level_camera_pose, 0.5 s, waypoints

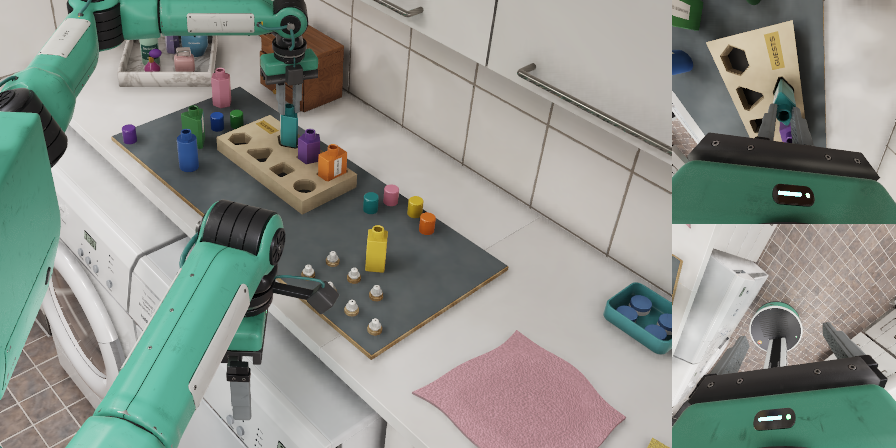R -81 796 697, 0 100 0, -3 0 -100, 110. L -69 966 1582, -1 100 0, 94 1 34, 21. Base. Camera 1101, 2 63 78, 100 -3 0
R480699424500600500497500400110 L483742645499600500594501534021 B500500500

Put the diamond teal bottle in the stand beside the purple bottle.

L483748645499600500594501534000
